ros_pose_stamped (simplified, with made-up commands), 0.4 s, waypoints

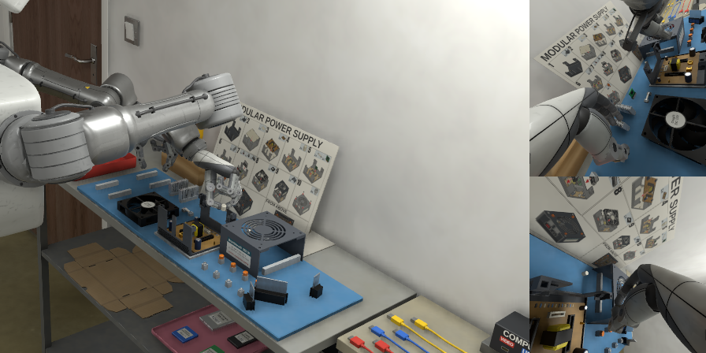R 624 -57 114, -27 -48 -83, 80 -59 9, 0, tips 18 40 122, 20 61 124, 7 48 68, -11 47 61. L 635 259 109, 0 0 -100, -78 63 0, 44, tips 14 -21 134, 25 -81 135, 7 -81 136, -11 -43 71. Base. Camera -435 -1270 922, 64 65 -41, 74 -67 9
right_pose: {position: {x: 0.6243, y: -0.0572, z: 0.1139}, orientation: {x: 0.861, y: 0.419, z: -0.236, w: 0.164}}
right_gripper: {position: 0.0000}
right_thumb: {thumb_x: 0.0180, thumb_y: 0.0403, thumb_z: 0.1224}
right_index: {index_x: 0.0196, index_y: 0.0609, index_z: 0.1240}
right_middle: {middle_x: 0.0070, middle_y: 0.0482, middle_z: 0.0678}
right_ring: {ring_x: -0.0106, ring_y: 0.0466, ring_z: 0.0605}
left_pose: {position: {x: 0.6353, y: 0.2590, z: 0.1095}, orientation: {x: 0.431, y: -0.902, z: 0.001, w: 0.001}}
left_gripper: {position: 0.0438}
left_thumb: {thumb_x: 0.0137, thumb_y: -0.0207, thumb_z: 0.1337}
left_index: {index_x: 0.0255, index_y: -0.0807, index_z: 0.1355}
left_middle: {middle_x: 0.0065, middle_y: -0.0807, middle_z: 0.1355}
left_ring: {ring_x: -0.0108, ring_y: -0.0432, ring_z: 0.0714}
base: {forward: 0.0000, left: 0.0000, turn_left: 0.000}

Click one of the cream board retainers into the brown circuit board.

right_pose: {position: {x: 0.6549, y: -0.1358, z: 0.1394}, orientation: {x: 0.765, y: 0.512, z: -0.313, w: 0.233}}
right_thumb: {thumb_x: 0.0230, thumb_y: 0.0553, thumb_z: 0.1155}
right_index: {index_x: 0.0215, index_y: 0.0467, index_z: 0.1164}
right_ring: {ring_x: -0.0106, ring_y: 0.0467, ring_z: 0.0606}
left_pose: {position: {x: 0.6354, y: 0.2586, z: 0.1095}, orientation: {x: 0.431, y: -0.902, z: 0.001, w: 0.001}}
left_gripper: {position: 0.0439}
left_thumb: {thumb_x: 0.0137, thumb_y: -0.0205, thumb_z: 0.1337}
left_index: {index_x: 0.0255, index_y: -0.0816, index_z: 0.1353}
left_middle: {middle_x: 0.0065, middle_y: -0.0809, middle_z: 0.1356}
left_ring: {ring_x: -0.0108, ring_y: -0.0433, ring_z: 0.0706}
